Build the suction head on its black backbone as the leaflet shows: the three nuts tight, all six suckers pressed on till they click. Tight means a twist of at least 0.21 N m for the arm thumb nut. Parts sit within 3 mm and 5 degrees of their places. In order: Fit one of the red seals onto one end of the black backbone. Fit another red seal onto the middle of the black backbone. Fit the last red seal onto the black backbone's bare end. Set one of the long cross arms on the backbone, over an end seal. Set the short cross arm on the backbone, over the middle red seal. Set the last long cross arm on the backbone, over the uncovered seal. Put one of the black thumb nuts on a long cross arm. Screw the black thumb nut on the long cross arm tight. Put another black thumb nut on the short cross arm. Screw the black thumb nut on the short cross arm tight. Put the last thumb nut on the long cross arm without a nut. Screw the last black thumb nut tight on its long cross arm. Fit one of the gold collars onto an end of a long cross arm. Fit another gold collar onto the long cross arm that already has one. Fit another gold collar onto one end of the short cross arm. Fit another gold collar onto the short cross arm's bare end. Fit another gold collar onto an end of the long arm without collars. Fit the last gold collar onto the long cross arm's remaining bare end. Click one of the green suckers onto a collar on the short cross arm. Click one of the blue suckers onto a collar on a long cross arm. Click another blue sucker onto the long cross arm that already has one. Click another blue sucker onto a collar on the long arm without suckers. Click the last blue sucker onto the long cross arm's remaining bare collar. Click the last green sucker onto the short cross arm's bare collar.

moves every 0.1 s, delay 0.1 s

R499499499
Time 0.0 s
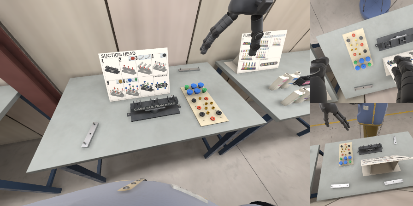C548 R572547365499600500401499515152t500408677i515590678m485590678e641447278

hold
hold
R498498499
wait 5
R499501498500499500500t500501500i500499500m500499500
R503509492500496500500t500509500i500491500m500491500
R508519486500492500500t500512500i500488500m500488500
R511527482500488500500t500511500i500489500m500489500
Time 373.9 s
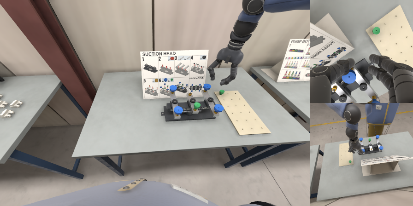C548 R597601390499600499582500443032t500473676i515528678m485527678e660489305

R540531517i500499500e510521503
R533537514e509523506
R524540510e507524508
R513536506
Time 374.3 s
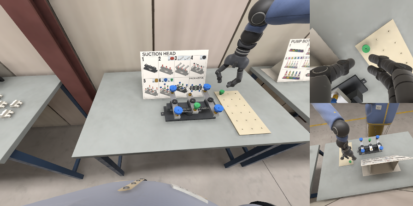C548 R613616397499600499582500443032t500472676i515526678m485526678e663497307

R504526502
R500512500
hold
hold
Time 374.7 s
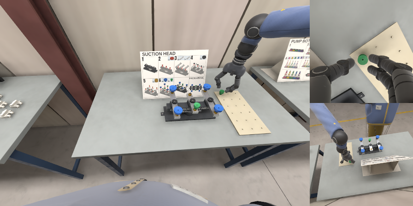C548 R616625398500600499582500443032t500472676i515526678m485526678e664501308

hold
R499504499
R499509499
R499511499
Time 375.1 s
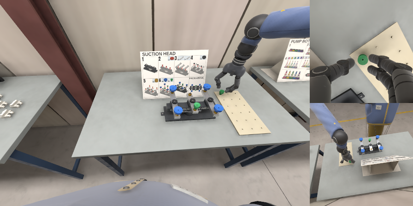C548 R616627398500600500582500443032t500472676i515526678m485526678e664502309

R499510499
R499509499
R499507498e504513502
R499504499e505516502
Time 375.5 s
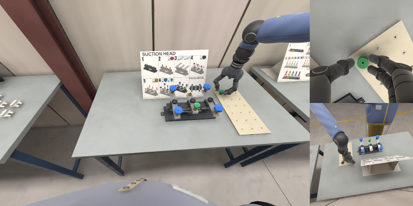C548 R616631398500600500582500443032t500472676i515526678m485526678e665505310

R499502499e505515501
hold
hold
hold
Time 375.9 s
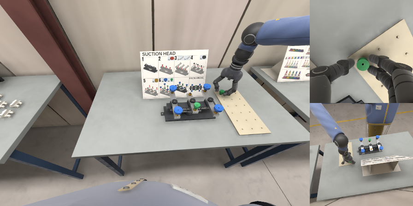C548 R616633398500600500582500443032t500472676i515526678m485526678e666508310

Rt500504500i500496500m500496500
hold
Rt500504500i500496500
Rt500504500i500496500m500496500
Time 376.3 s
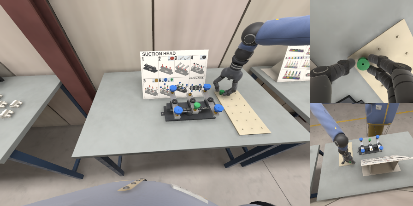C548 R616632398500600500582500443025t500476676i515523678m485523678e666508310

Rt500504500i500496500m500496500
Rt500504500i500496500
Rt500504500i500496500m500496500
Rt500503499i500498499m500498499
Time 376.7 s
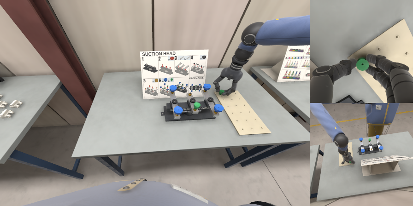C548 R616632398500600500582500443019t500479676i515520678m485520678e666508310

Rt500512495i500491497m500491497
Rt500520491i500485494m500485494
Rt500522490i500483493m500483493
Ri500483494m500482493
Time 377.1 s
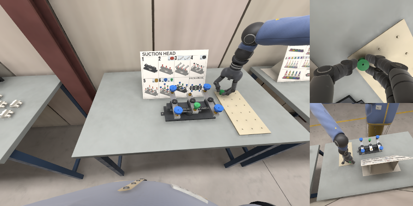C548 R616632398500600500582500443013t500483675i515517677m485519677e666508310

Rm500482493
Rm500482493
Rt500519491
R498496499
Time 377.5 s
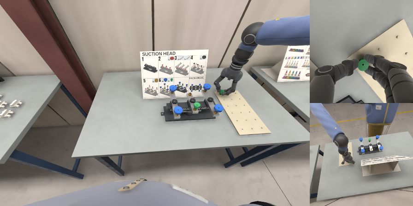C548 R616632398500600500582500443009t500484675i515515677m485517677e666508310

R498493499
R498487499
R498481499
R497472499
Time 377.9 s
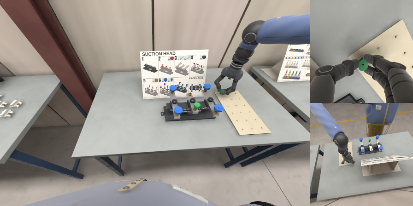C548 R615629398500600500582500443007t500485675i515514676m485516677e666506309

R495460498
R488451495
R479447491e492474494
R468449488e488473498
